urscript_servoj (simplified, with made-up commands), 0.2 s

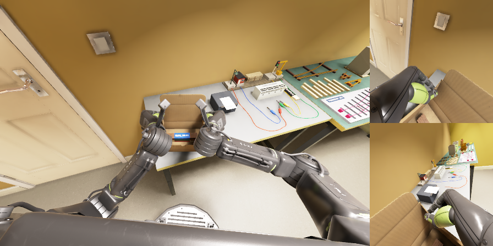R joints 45 22 -73 120 -11 -105 145, 494 -50 170, 69 39 -61, 49 -87 0, 0, tips 19 38 124, 17 52 126, 7 45 63, -10 43 55, -22 42 51. L joints 12 12 -37 128 -36 -95 113, 477 141 174, 75 -26 -61, -35 -94 -2, 0, tips 18 -40 124, 16 -54 126, 6 -45 63, -10 -43 56, -22 -42 51. Torso joints 457. Base. Head 5 52. Camera 98 7 618, 61 5 -79, 8 -100 0
right: servoj([0.7926, 0.3921, -1.2744, 2.0861, -0.2006, -1.8389, 2.5363])
right: rq_move(255)
right: set_thumb([0.019, 0.038, 0.124])
right: set_index([0.017, 0.052, 0.126])
right: set_middle([0.007, 0.045, 0.063])
right: set_ring([-0.010, 0.043, 0.055])
right: set_little([-0.022, 0.042, 0.051])
left: servoj([0.2062, 0.2097, -0.6395, 2.2325, -0.6306, -1.6544, 1.9722])
left: rq_move(255)
left: set_thumb([0.018, -0.040, 0.124])
left: set_index([0.016, -0.054, 0.126])
left: set_middle([0.006, -0.045, 0.063])
left: set_ring([-0.010, -0.043, 0.056])
left: set_little([-0.022, -0.042, 0.051])
set_torso([0.457])
set_base([0.000, 0.000, 0.0000])
set_head([0.0822, 0.9114])

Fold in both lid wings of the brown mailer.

right: servoj([0.7130, 0.4118, -1.2828, 2.1326, -0.2722, -1.8071, 2.5323])
right: rq_move(254)
right: set_thumb([0.016, 0.058, 0.116])
right: set_index([0.021, 0.030, 0.117])
left: servoj([0.1356, 0.2248, -0.6772, 2.2666, -0.6730, -1.6276, 2.0156])
left: set_thumb([0.017, -0.058, 0.117])
left: set_index([0.020, -0.032, 0.116])
left: set_little([-0.021, -0.042, 0.051])
set_base([0.000, 0.000, 0.0001])
